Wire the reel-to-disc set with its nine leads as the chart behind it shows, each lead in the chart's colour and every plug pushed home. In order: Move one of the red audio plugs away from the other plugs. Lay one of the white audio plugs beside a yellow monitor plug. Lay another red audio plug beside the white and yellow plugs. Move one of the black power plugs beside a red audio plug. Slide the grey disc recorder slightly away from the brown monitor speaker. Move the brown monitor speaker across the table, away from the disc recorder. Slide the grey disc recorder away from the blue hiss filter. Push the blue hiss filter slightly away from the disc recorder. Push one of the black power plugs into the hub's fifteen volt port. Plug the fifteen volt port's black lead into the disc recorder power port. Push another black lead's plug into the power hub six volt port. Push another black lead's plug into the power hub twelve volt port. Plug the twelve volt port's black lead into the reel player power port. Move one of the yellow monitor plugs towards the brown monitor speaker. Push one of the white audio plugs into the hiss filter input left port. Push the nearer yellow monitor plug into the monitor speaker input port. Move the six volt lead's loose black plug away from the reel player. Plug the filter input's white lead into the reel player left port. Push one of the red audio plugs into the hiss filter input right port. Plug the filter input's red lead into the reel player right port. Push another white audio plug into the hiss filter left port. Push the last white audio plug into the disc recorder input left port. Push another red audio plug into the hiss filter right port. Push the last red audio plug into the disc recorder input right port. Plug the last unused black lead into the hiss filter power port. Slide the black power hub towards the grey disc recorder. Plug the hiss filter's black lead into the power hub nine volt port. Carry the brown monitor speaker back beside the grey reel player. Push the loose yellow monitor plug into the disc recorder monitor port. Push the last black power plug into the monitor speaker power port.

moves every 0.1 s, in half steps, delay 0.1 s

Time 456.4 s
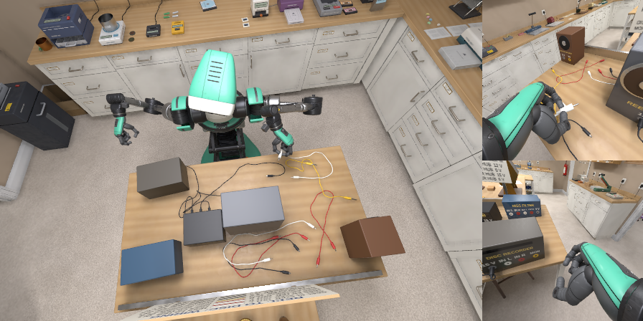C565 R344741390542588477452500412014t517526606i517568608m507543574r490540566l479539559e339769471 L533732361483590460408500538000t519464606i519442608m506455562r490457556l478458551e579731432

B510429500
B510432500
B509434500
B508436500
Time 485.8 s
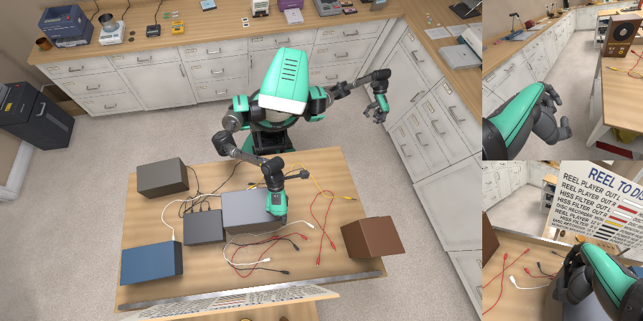C565 R540714292529595496486500401017t517525607i517569608m506543574r490540566l479539560e481713370 L664741416464588469434500575014t517473606i517432608m506457574r490460566l479461559e654770494

B499562500
B499561500
B499558500
B499557500
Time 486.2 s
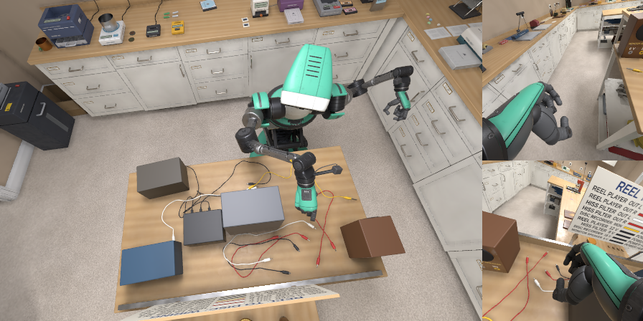C565 R563714295529595496486500401017t517525607i517569608m506543574r490540566l479539560e500713373 L687741419464588469434500575014t517473606i517432608m506457574r490460566l479461559e673770497

B499555500
B499553500
B499550500
B499548500
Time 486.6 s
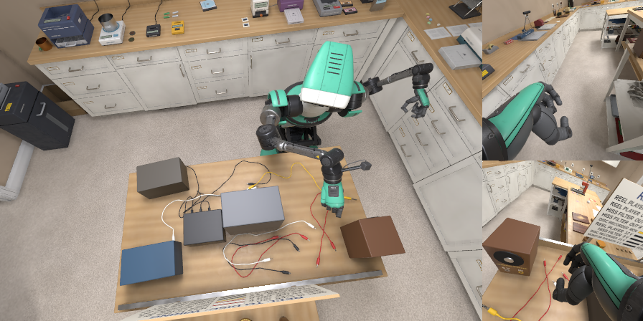C565 R586714298529596496486500401017t517525607i517569608m506543574r490540566l479539560e523713376 L710742422464588469434500575014t517473606i517432608m506457574r490460566l479461559e696770500

B499545500
B499542500
B500540500
B500537500
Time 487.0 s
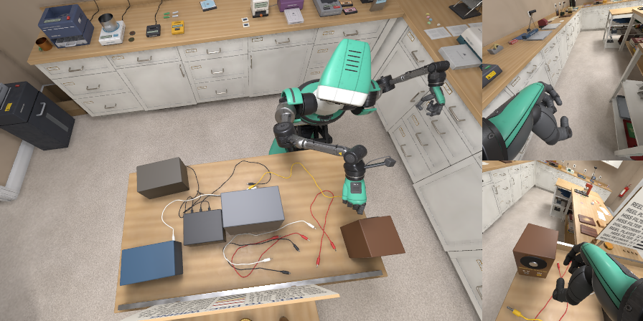C565 R605714301529596496486500401017t517525607i517569608m506543574r490540566l479539560e542713378 L729742425464588469434500575014t517473606i517432608m506457574r490460566l479461559e715770502

B499534500
B499531500
B500528500
B500524500
